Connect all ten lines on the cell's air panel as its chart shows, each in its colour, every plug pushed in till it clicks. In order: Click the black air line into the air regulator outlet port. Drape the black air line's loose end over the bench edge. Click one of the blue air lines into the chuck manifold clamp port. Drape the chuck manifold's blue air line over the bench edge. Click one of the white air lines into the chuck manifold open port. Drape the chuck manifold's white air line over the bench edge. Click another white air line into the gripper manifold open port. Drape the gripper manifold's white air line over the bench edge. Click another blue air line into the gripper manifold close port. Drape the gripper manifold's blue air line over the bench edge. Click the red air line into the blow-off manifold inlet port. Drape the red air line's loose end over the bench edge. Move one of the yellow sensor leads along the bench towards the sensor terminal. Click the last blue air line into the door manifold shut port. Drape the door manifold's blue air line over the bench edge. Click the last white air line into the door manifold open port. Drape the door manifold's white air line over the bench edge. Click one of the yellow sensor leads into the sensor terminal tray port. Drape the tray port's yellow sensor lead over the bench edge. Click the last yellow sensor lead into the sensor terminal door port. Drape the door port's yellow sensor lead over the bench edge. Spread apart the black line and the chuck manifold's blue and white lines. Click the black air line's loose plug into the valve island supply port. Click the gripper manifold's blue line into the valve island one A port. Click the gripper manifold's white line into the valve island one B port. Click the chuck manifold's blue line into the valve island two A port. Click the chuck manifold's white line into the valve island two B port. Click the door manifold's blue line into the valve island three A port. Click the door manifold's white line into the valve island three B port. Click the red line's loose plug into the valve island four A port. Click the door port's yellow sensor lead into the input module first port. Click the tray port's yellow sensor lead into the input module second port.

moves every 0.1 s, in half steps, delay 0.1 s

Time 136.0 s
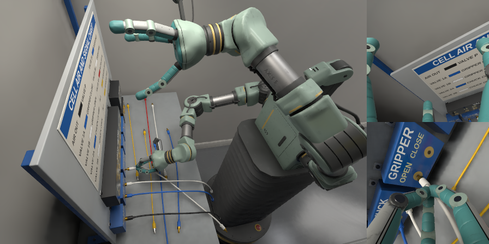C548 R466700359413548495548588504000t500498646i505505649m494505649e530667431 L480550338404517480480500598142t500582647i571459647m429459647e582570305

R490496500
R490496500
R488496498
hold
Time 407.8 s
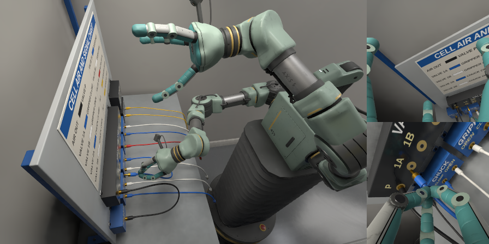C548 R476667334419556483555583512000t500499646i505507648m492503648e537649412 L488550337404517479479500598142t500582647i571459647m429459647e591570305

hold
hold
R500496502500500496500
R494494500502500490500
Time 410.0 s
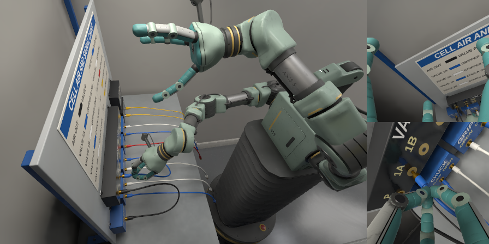C548 R470666333432572486570570515000t500499646i505507648m492503648e538641404 L489550337404517479479500598142t500582647i571459647m429459647e591570305

R488498501
R488496501
hold
hold
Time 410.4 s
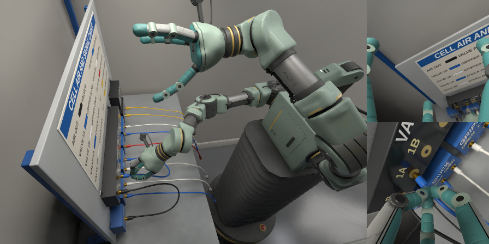C548 R468666333432572485570570515000t500499646i505507648m492503648e539641402 L489550337404517479479500598142t500582647i571459647m429459647e591570305

R496498504
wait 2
R498498504t500535469i459472449m544475449
R500498504t500525480i467477465m536480465
R502498504t500503494i488489488m514493488
R504500504500500502500t500486500i507500498m495504498
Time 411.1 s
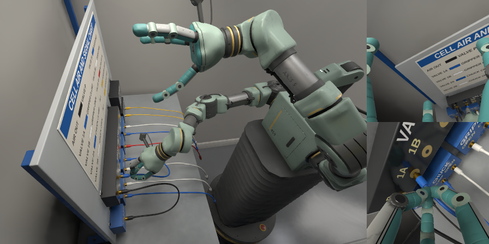C548 R468665333432572485570570515000t500499646i505508648m492503648e539641403 L489550337404517479479500598142t500582647i571459647m429459647e591570305

R502500504498500508500t500484501i510502499m493506499
R502502504495500518500t500487502i510502500m493507500
R504504502493500528500t500495501i506502501m495504501
R504506502492500538500i502500501m499501501
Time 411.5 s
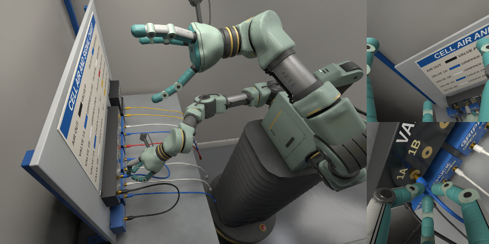C548 R468666333428567485566574514018t500483646i515508646m485509646e538644406 L488550337404518479479500598142t500582647i571459647m429459647e591570305

R502506502490500542500i499500500
R502508502490500544500
R502508502490500544500
R502510502490500544500
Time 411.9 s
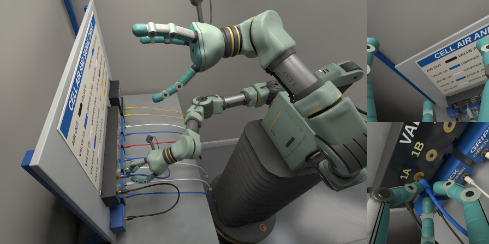C548 R467667333414547482546588510019t500483647i515509647m485509647e537652411 L489550337404517479479500598142t500582647i571459647m429459647e591570305

R500510502490500544500
R500508500490500544500
R500506500492500538500
R502504500495500530500
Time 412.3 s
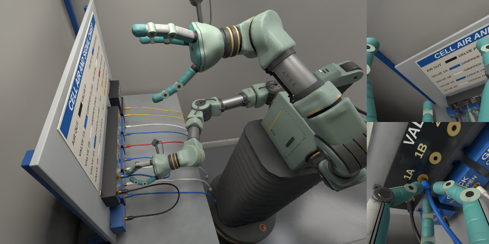C548 R467668333405522480522598504018t500483647i515509646m485509647e538659414 L488550337404517479479500598142t500582647i571459647m429459647e591570305

R502500502497500518500
hold
hold
Rt500504500i497498500m504497500
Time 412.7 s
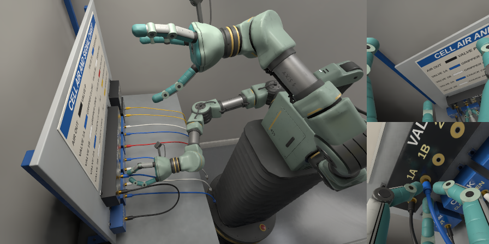C548 R467669333403512479511599503018t500483647i515509646m485509647e538662414 L488550337404517479479500598142t500582647i571459647m429459647e591570305

Rt500505500i496498500
Rt500505500i496498500m505497500
Rt500505500i496497500m505497500
Rt500505500i496497500m501500499
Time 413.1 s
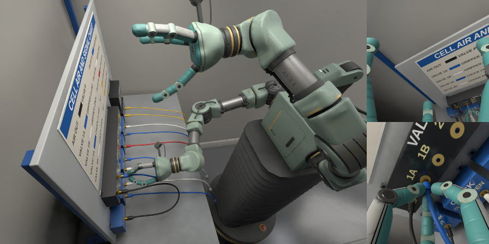C548 R467669333403512479511599503009t500488647i511507647m489506647e538662414 L488550337404517479479500598142t500582647i571459647m429459647e591570305

Rt500503500i496497500
Rt500501499i499499499m503498498
Rt500506497i492496496m510494496
Rt500506497i492495495
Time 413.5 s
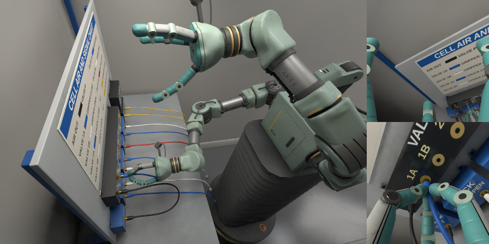C548 R467669333403512479511599503005t500491647i509505647m490506647e538662414 L488550337404517479479500598142t500582647i571459647m429459647e591570305

R498494500t500507497i491495495m511494495
R494492500t500507496i490495494m511493494
R490492502t500508496i489494493m512493493
R486494501t500509495i488494492m513492492
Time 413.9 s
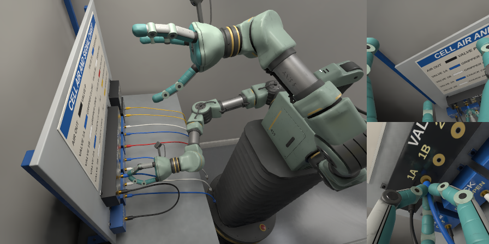C548 R466668333403512479511599503003t500492646i509504647m491506647e538661414 L489550337404517479479500598142t500582647i571459647m429459647e591570305

R484498501t500510495i487493492m514491492
R482498501i486493491m515491491
R478498503t500511494i485492491m516490490
R476498503t500512494i484491490m517489490
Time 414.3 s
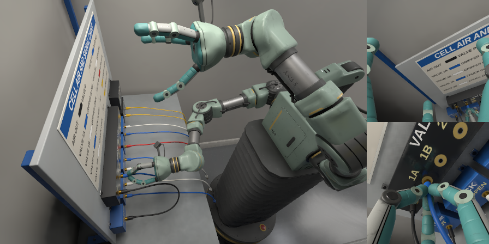C548 R466668332403512479512599503003t500492646i509504646m491506646e538661413 L489550337404517479479500598142t500582647i571459647m429459647e591570305

R474498503t500508496i489494494m513492493
R472498503t500504498i493497497m508494497
hold
hold
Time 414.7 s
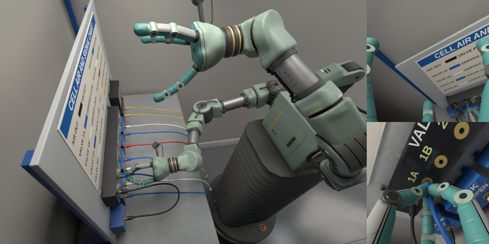C548 R465668332403512479512599503003t500492646i509505646m491506646e538660413 L489550337404517479479500598142t500582647i571459647m429459647e591570305

hold
hold
R486498503
R494500504
R496502504t500500499i497498498m504496498
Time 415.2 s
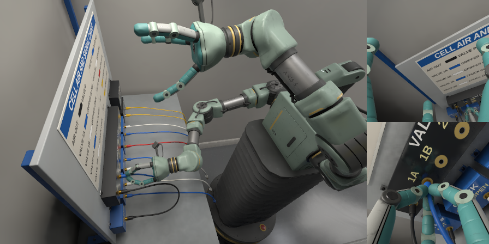C548 R465668332403512479512599503003t500492646i509505646m491506646e538660413 L489550337404517479479500598142t500582647i571459647m429459647e590570305

R496502504t500494500i503502499m498500499
R498500502t500490501i507505501m493503500
R500498502t500490501i507506501m493504500
Rt500492501m493505501
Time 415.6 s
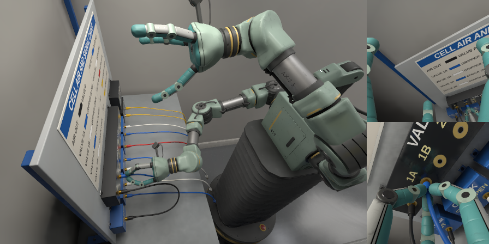C548 R464669332403512479512599503014t500484646i513507646m487507646e538661413 L488550337404518479479500598142t500582647i571459647m429459647e591570305

Rt500498500m496503500
Rm499501500
hold
hold
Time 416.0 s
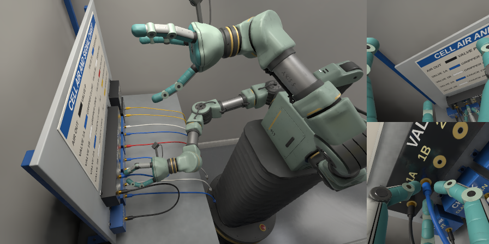C548 R464669332403512479511599503023t500480646i517510646m483510646e538661413 L488550337404517479479500598142t500582647i571459647m429459647e591570305

R506494502t500499500i502501500m499500500
R510486502
R516472505
R522460507498500500500t500499500
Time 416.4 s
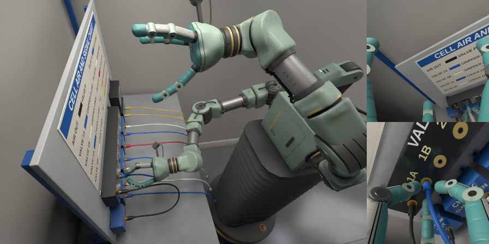C548 R465668332403512479512599503025t500480646i518511646m482510646e538660413 L488550337404518479479500598142t500582647i571459647m429459647e591570305

R530450509496500494500
R536446512493500488500
R540446512489498480500
R544450512483498473500e493476512
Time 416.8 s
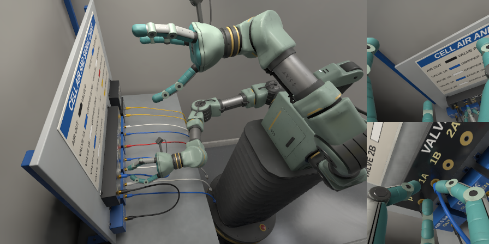C548 R470660334404516479516599500026t500479646i519511646m482510646e537658416 L488550337404517479479500598142t500582647i571459647m429459647e591570305

R543452514479498465500e493476512
R545454516478498461500e496480508
R545456516478498459500
R545458516478498459500
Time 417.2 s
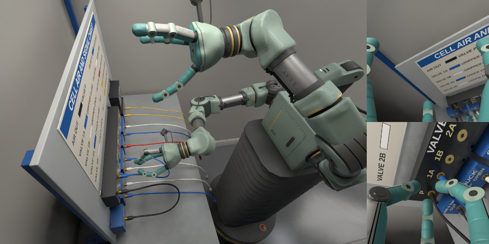C548 R477653336409532474536593489026t500479646i519511646m482510646e536655418 L488550337404517479479500598142t500582647i571459647m429459647e591569305

R545458518478500461500
R545462520478502461500
R545470524480508463500
R545480530479514465500
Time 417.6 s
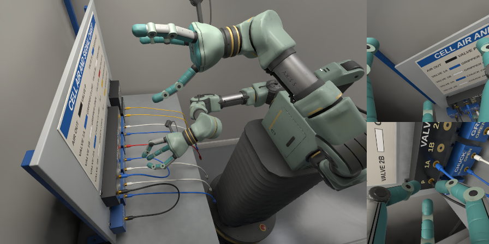C548 R485647339418549469556579477026t500479646i519511646m482510646e536652418 L488550337404517479479500598142t500582647i571459647m429459647e591569305

R545490536481522467500
R544498542483526467500
R546502544485530467500
R546504546487532467500e491456522
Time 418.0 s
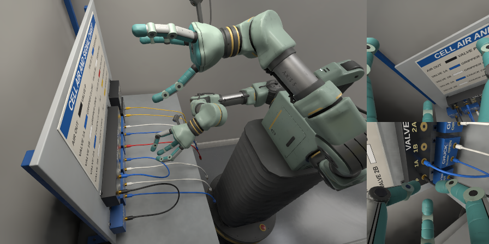C548 R493646345426561472567563461026t500479646i519511646m482510646e536650418 L488550337404517479479500598142t500582647i571459647m429459647e591569305

R546504546487534467500e488432540
R544506546487534467500e488416550
R544504548485534467500e494422552
R546506548485532467500
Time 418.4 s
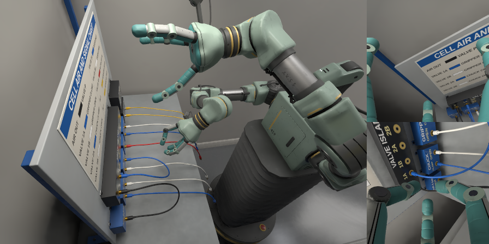C548 R500648353434572481568547443026t500479646i519511646m482510646e534637426 L488550337404517479479500598142t500582647i571459647m429459647e591569305

R546506548485532467500
R546506546487532467500
R544506546487532467500
R544506546487532467500
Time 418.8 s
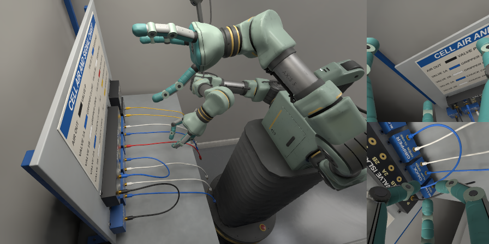C548 R508650361445582486562529427026t500479646i519511646m482510646e534627435 L488550337404517479479500598142t500582647i571459647m429459647e591569305

R544510546485532467500
R546516544485532467500
R546530540483532469500e504508546
R547546536481532471500e502530546
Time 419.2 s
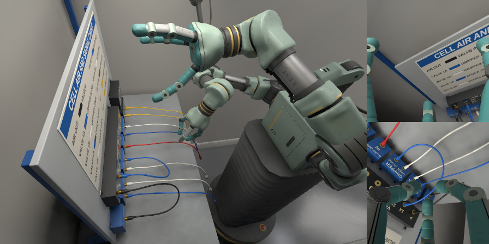C548 R516652369459590487550511414026t500479646i519511646m482510646e535622443 L488550337404517479479500598142t500582647i571459647m429459647e591569305

R549564532479534473500e500554546
R549576530477534475500
R551586528477534477500
R551590526477532477500
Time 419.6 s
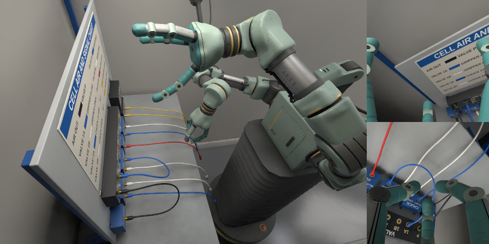C548 R524664375471594482532492406026t500479646i519511646m482510646e536632452 L488550337404517479479500598142t500582647i571459647m429459647e591570305

R551592524477532477500
R551592524477532477500
R551592526475532477500e528600555
R551590526475534477500e536606560
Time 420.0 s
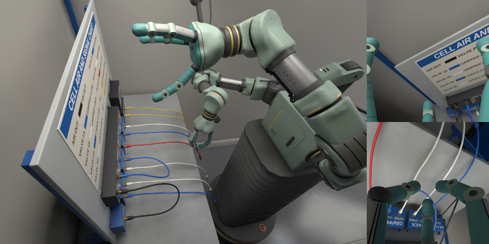C548 R533680379479594474511476404026t500479646i519511646m482510646e539647462 L488550337404517479479500598142t500582647i571459647m429459647e591570305

R551592526475534477500e544606558
R551592526477534477500e552602560
R553592526477532477500e563604563
R553592526477532477500
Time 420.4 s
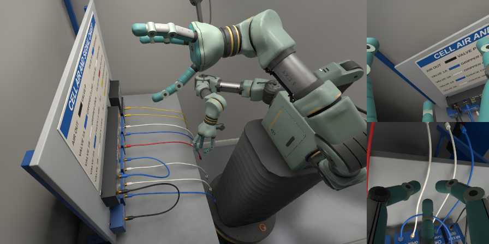C548 R541697383486592464487462408026t500479646i519511646m482510646e547665473 L488550337404517479479500598142t500582647i571459647m429459647e591570305

R551590524475532479500
R547590520477532481500
R544588510477532483500
R536586498477530485500
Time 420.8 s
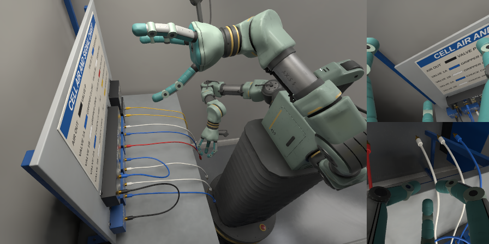C548 R550713387489588453465452419026t500479646i519511646m482510646e562680483 L488550338404517479479500598142t500582647i571459647m429459647e591570305

R531584485478528489500
R523578475480526493500
R517570471482524497500
R513558471484520499500
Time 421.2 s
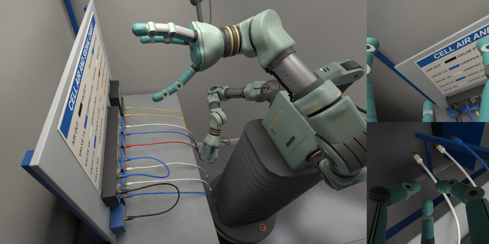C548 R554728385487582444449446433026t500479646i519511646m482510646e575693485 L488550338404517479479500598142t500582647i571459647m429459647e591570305

R509542476488516499500
R507528484492510500500
R504512492496506500500
R504504496
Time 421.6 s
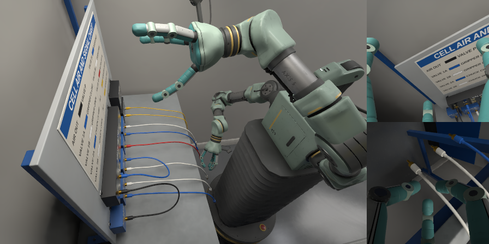C548 R556735381482578440443442442026t500479646i519511646m482510646e581700484 L488550337404517479479500598142t500582647i571459647m429459647e591570305

hold
hold
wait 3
R502498496
hold
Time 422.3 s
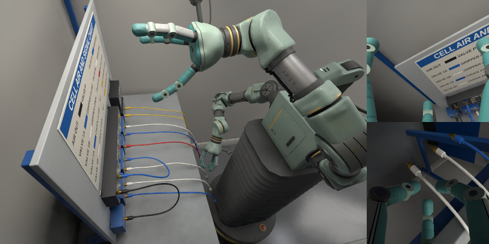C548 R556735381482578440443442443026t500479646i519511646m482510646e581700484 L488550337404517479479500598142t500582647i571459647m429459647e591570305

R500498496
hold
hold
hold
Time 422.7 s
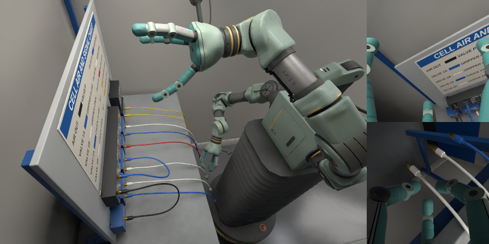C548 R555735380482578440443442443026t500479646i519511646m482510646e581700483 L488550337404517479479500598142t500582647i571459647m429459647e591570305

R502508496
R502520492498500502500e516518493
R503538484496500504500
R503548480494500506500
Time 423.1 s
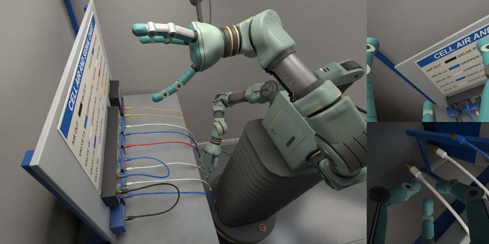C548 R555739379481577439443441443026t500479646i519511646m482510646e583702482 L488550337404518479479500598142t500582647i571459647m429459647e591570305

R501546480
R501536486496500504500
R502520490
hold
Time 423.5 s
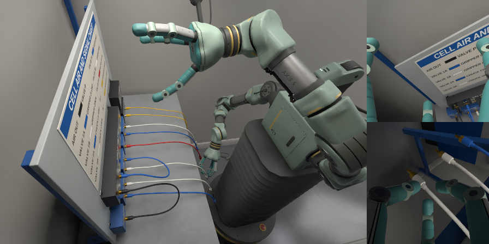C548 R555746376479575437444438445026t500479646i519511646m482510646e587706481 L488550337404517479479500598142t500582647i571459647m429459647e591570305

hold
Rt500504500i497498500m503499500
Ri496498500m504498500
Rt500505500i496498500
Rt500505500i496497500m504498500
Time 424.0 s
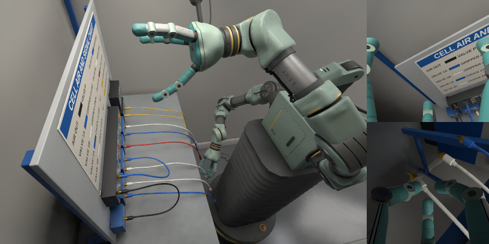C548 R555746376479575437445438445020t500482646i516509647m484509646e588707480 L488550337404517479479500598142t500582647i571459647m429459647e591570305

Rt500504500i496497500m504498500
Rt500505500i496497500
Rt500505500i495498500m504498500
Rt500505500i495498500m504498500
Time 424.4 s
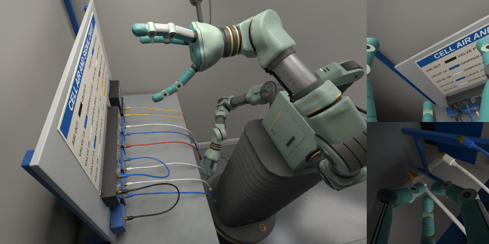C548 R555746376479575437445438445010t500488646i511506647m488507646e588707480 L488550337404517479479500598142t500582647i571459647m429459647e591570305

Rt500505500i495497500m504498500
Rt500505500i495497499m504497500
Rt500505500i494497499m505497499
Rt500505500i493496499m507497499
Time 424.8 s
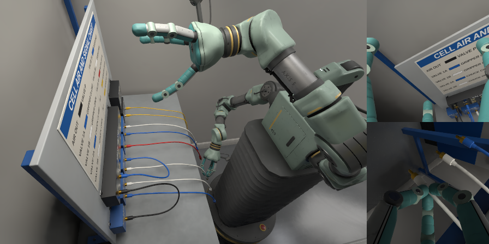C548 R555746376479575437445438445003t500494647i509505648m490505648e588707480 L488550337404517479479500598142t500582647i571459647m429459647e591570305

Rt500506499i492496498m503499498
Rt500509495i486493492m513493493
Rt500524484i469482474m531483476
Rt500534471i458476453m543476455
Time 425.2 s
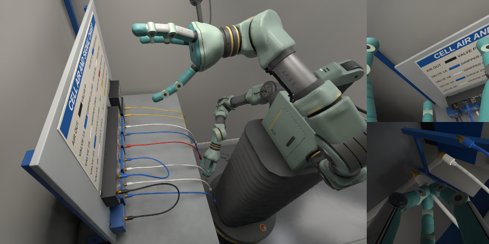C548 R555746376479575437445438445000t500497647i507504649m491505648e588707480 L488550337404517479479500598142t500582647i571459647m429459647e591570305

Rt500537467i456474446m544475449
hold
Rt500536468m542476451
hold
